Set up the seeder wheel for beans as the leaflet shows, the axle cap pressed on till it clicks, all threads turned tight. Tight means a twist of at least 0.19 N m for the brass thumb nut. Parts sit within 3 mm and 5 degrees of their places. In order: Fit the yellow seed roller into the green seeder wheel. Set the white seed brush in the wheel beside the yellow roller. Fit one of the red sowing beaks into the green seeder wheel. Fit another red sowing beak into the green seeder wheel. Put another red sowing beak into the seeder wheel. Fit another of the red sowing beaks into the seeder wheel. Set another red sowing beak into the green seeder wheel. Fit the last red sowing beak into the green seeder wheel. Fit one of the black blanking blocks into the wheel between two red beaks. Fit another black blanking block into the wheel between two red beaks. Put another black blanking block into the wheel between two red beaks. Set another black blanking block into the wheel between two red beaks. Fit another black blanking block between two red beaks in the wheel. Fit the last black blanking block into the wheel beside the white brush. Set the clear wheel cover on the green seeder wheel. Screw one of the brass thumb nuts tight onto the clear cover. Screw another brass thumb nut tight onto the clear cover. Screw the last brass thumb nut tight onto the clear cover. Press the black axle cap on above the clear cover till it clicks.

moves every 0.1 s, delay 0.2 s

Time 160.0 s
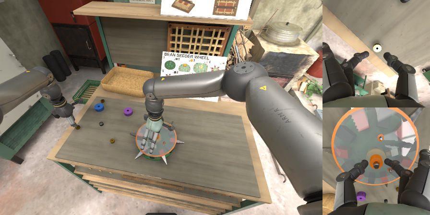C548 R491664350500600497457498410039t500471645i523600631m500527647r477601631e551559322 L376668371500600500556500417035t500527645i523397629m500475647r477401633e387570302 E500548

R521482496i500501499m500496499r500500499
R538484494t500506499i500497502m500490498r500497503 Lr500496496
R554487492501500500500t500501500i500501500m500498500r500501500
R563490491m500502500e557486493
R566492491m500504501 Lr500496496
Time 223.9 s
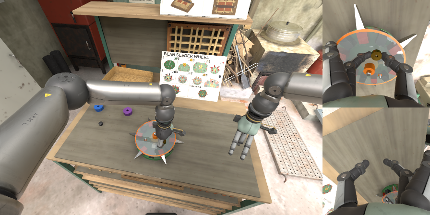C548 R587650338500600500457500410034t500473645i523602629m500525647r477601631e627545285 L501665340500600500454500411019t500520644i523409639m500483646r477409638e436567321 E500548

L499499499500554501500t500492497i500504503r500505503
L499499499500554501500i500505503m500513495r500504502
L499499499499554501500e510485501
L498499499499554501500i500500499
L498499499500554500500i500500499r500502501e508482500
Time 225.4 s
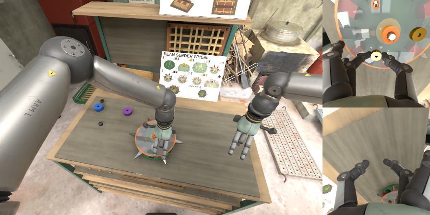C548 R587651338500600500457500410034t500473645i523602629m500525647r477601631e627545286 L501665339500600499544501590019t500519644i523422645m500483646r477422645e447544321 E500548

L497498501501551500500t500496498m500508497e500501500
L498498501501530501500t500498499m500503499
L499499501500505500500t500499500m500499500
L499499500500478500500t500499500
L499499499501457499500t500501500m500499500
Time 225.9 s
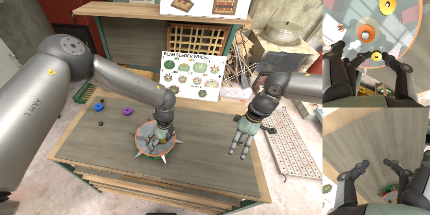C548 R587650338500600500457500410034t500473645i523602629m500525647r477601631e627545286 L501665339500600500591500542021t500521645i523422645m500482646r477422645e447543321 E500548

L499500498501446499500m500499500
L499500498500444499500t500503500m500497500
L500500498500443499500
L500500499500442500500e495518500
L499500499500443500500i500494497m500498500r500494497
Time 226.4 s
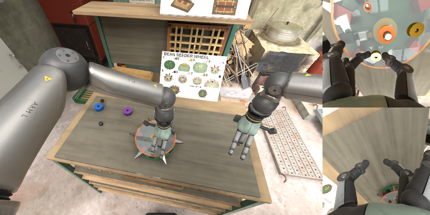C548 R587650338500600500457500410034t500473645i523602629m500525647r477601631e627545286 L501665339500600500528500596026t500523645i523422645m500479647r477422645e442551322 E500548

L499500498501444500500m500498500
L499500498501443500500i500494497m500499500r500494497
L499500499501443499500e495516499
L499500499501442499500
L499500499500443499500e498512499
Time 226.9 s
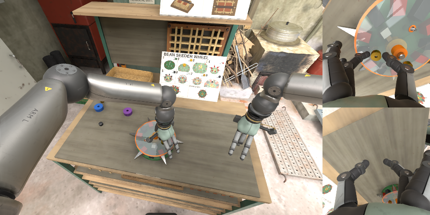C548 R587651338500600500457500410034t500473645i523602629m500525647r477601631e627545286 L501665339500600500430500572029t500524645i523416642m500478646r477416642e437561322 E500548

L499500499500444499500m500499501e502503500
L500500499500443500500e504500500
L500500499501443500500e504501500
L499500499501442499500t500499500i500482488m500500501r500482487e501504500
L498500499501443499500t500495500m500504500e500501500
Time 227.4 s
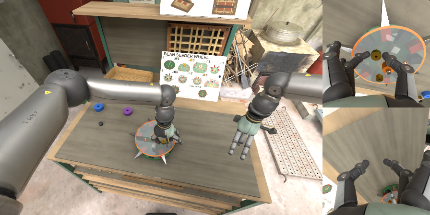C548 R587650338500600500457500410034t500473645i523602629m500525647r477601631e627545286 L501665340500600500404500474028t500524645i523415641m500478646r477415642e436564322 E500548

L498500499500447499500m500505500
L499500499500467499500t500497499m500505498r500495496
L500500499500488500500t500490497i500501501m500516494r500503502
Lt500483493i500505504m500526488r500506505
Lt500487495i500507506m500519492r500506505
